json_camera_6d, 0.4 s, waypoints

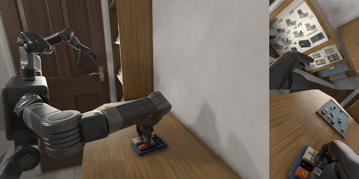R 41 224 701, 8 97 23, -40 -18 90, 9, tips 18 30 106, 18 64 107, 7 43 71, -10 41 61, -22 40 55. L -346 -200 1208, 5 96 29, -87 18 -46, 96, tips 15 12 123, 21 -106 124, 4 -106 125, -13 -107 122, -28 -104 102. Base. Camera 451, -5 -96 -29
{"right": {"position": [0.041, 0.224, 0.701], "rotation": [-0.915, 0.161, -0.370, -0.396, -0.180, 0.900], "gripper": 0.009, "thumb": [0.018, 0.030, 0.106], "index": [0.018, 0.064, 0.107], "middle": [0.007, 0.043, 0.071], "ring": [-0.010, 0.041, 0.061], "little": [-0.022, 0.040, 0.055]}, "left": {"position": [-0.346, -0.200, 1.208], "rotation": [0.492, 0.227, -0.840, -0.869, 0.185, -0.459], "gripper": 0.096, "thumb": [0.015, 0.012, 0.123], "index": [0.021, -0.106, 0.124], "middle": [0.004, -0.106, 0.125], "ring": [-0.013, -0.107, 0.122], "little": [-0.028, -0.104, 0.102]}, "base": [0.000, 0.000, 0.000]}

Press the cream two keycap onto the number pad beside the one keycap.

{"right": {"position": [0.040, 0.233, 0.705], "rotation": [-0.915, 0.161, -0.371, -0.396, -0.179, 0.901], "gripper": 0.009, "thumb": [0.018, 0.030, 0.106], "index": [0.017, 0.064, 0.108], "middle": [0.007, 0.044, 0.073], "ring": [-0.010, 0.041, 0.065], "little": [-0.021, 0.040, 0.059]}, "left": {"position": [-0.347, -0.200, 1.208], "rotation": [0.492, 0.226, -0.841, -0.869, 0.185, -0.459], "gripper": 0.096, "thumb": [0.015, 0.012, 0.123], "index": [0.021, -0.106, 0.124], "middle": [0.004, -0.106, 0.125], "ring": [-0.013, -0.107, 0.122], "little": [-0.028, -0.104, 0.102]}, "base": [0.000, 0.000, 0.000]}
